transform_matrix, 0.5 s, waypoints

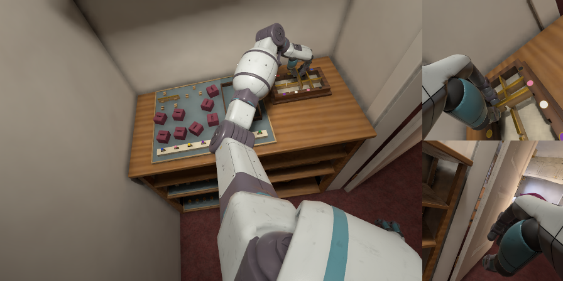R 428 -70 623, 56 13 -82, 83 -17 53, 30, tips 21 33 154, 30 83 155, 6 83 154. L 871 422 877, 16 -1 -99, -60 79 -10, 0, tips 22 -46 153, 31 -65 155, 6 -67 154. Base. Camera 61 249 1604, 38 40 -83, 51 -84 -18
right matrix: 0.073 0.828 0.556 0.428 0.977 -0.171 0.126 -0.070 0.200 0.534 -0.822 0.623; gripper: 0.030; thumb: 0.021 0.033 0.154; index: 0.030 0.083 0.155; middle: 0.006 0.083 0.154
left matrix: -0.782 -0.601 0.164 0.871 -0.610 0.792 -0.006 0.422 -0.127 -0.105 -0.986 0.877; gripper: 0.000; thumb: 0.022 -0.046 0.153; index: 0.031 -0.065 0.155; middle: 0.006 -0.067 0.154
base: 0.000 0.000 0.000

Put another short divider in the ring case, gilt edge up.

left matrix: -0.783 -0.602 0.156 0.870 -0.611 0.792 -0.007 0.421 -0.119 -0.100 -0.988 0.873; thumb: 0.026 -0.067 0.145; index: 0.029 -0.049 0.148; middle: 0.007 -0.060 0.150
